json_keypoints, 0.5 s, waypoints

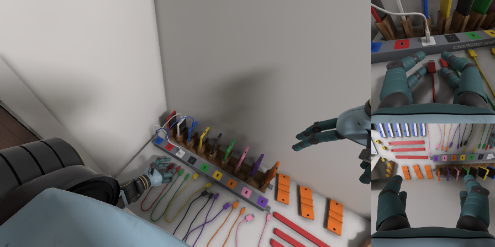R 453 -111 427, 0 0 -100, 0 100 0, 112, tips 19 -66 131, 19 66 131, -19 66 131, -19 -66 131. L 366 304 27, 91 -17 -37, -19 -98 0, 28, tips 19 22 131, 19 -22 131, -19 -22 131, -19 24 131. Base. Camera 113 43 772, 52 36 -78, 57 -82 0
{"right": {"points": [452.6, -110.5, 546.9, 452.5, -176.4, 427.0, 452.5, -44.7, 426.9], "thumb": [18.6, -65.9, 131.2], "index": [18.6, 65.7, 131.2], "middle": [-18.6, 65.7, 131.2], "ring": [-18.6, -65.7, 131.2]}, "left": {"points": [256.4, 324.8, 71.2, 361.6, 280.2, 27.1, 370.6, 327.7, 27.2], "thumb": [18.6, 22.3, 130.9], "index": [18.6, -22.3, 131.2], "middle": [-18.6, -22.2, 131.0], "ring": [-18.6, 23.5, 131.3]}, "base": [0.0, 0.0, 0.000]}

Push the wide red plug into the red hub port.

{"right": {"points": [453.2, -109.7, 546.8, 453.2, -175.7, 426.9, 453.2, -44.0, 426.7]}, "left": {"points": [261.6, 326.5, 71.6, 368.6, 291.1, 27.6, 374.2, 321.0, 27.8], "thumb": [18.6, 12.9, 131.0], "index": [18.6, -13.7, 131.2], "middle": [-18.6, -13.7, 131.0], "ring": [-18.6, 12.8, 131.5]}}
